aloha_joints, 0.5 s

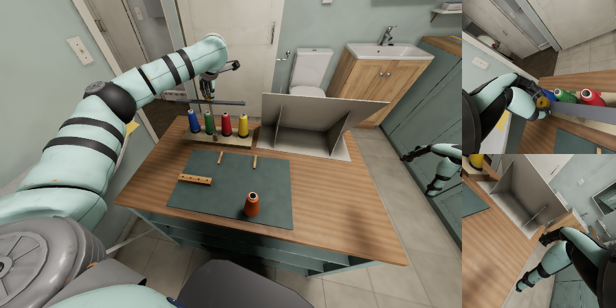R joints 102 95 -92 123 -121 60 -146, 488 -292 233, 0 0 -100, 99 15 0, 81, tips 13 -10 103, 18 89 104, 3 90 105. L joints 90 57 -64 72 96 -121 128, 643 332 255, 0 0 -100, -54 -84 0, 19, tips 12 -22 105, 20 -54 105, 6 -54 105. Torso joints 234. Base. Camera 143 30 557, 61 27 -74, 36 -93 -5
[1.565, 0.988, -1.123, 1.255, 1.673, -2.112, 2.237, 0.24, 0.012, -0.022, 0.105, 0.020, -0.054, 0.105, 0.006, -0.054, 0.105, 1.774, 1.662, -1.597, 2.148, -2.104, 1.055, -2.556, 1.00, 0.013, -0.010, 0.103, 0.018, 0.089, 0.104, 0.003, 0.090, 0.105, 0.234, 0.000, 0.000, 0.000]

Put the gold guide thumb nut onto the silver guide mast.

[1.588, 0.989, -1.119, 1.245, 1.696, -2.137, 2.236, 0.06, 0.012, -0.025, 0.104, 0.020, -0.053, 0.105, 0.005, -0.052, 0.104, 1.774, 1.663, -1.597, 2.149, -2.105, 1.055, -2.556, 1.00, 0.013, -0.010, 0.103, 0.018, 0.089, 0.104, 0.003, 0.090, 0.105, 0.234, 0.000, 0.000, 0.000]
